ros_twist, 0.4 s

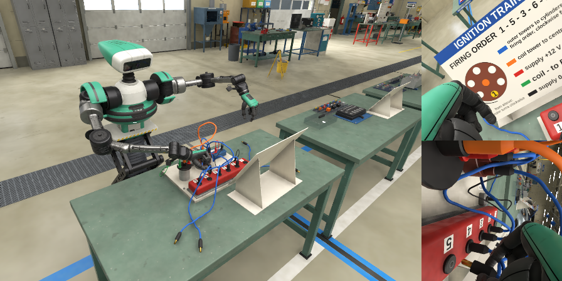R 577 146 140, 66 40 -64, -50 86 1, 1, tips 19 37 124, 16 62 125, 7 45 63, -11 43 55, -22 42 50. L 508 473 312, 0 -1 -100, -99 -14 0, 16, tips 15 -25 124, 15 -68 125, 7 -44 74, -10 -41 66, -21 -39 60. Base. Camera 1429 -570 917, -67 56 -48, 63 78 4

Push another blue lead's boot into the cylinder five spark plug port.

right_twist: {linear: {x: 0.006, y: -0.005, z: -0.010}, angular: {x: -0.03, y: -0.02, z: 0.00}}
right_gripper: {position: 0.000}
right_thumb: {thumb_x: -0.003, thumb_y: -0.014, thumb_z: 0.005}
right_index: {index_x: -0.004, index_y: 0.013, index_z: 0.006}
right_middle: {middle_x: 0.000, middle_y: 0.000, middle_z: 0.000}
right_ring: {ring_x: 0.001, ring_y: -0.001, ring_z: 0.003}
right_little: {little_x: -0.001, little_y: 0.000, little_z: 0.003}
left_twist: {linear: {x: 0.000, y: 0.000, z: 0.000}, angular: {x: 0.00, y: 0.00, z: 0.00}}
left_gripper: {position: 0.016}
left_thumb: {thumb_x: 0.000, thumb_y: 0.000, thumb_z: 0.000}
left_index: {index_x: 0.000, index_y: 0.000, index_z: 0.000}
left_middle: {middle_x: 0.000, middle_y: 0.000, middle_z: 0.000}
left_ring: {ring_x: 0.000, ring_y: 0.000, ring_z: 0.000}
left_little: {little_x: 0.000, little_y: 0.000, little_z: 0.000}
cmd_vel: {linear: {x: 0.000, y: 0.000}, angular: {z: 0.000}}
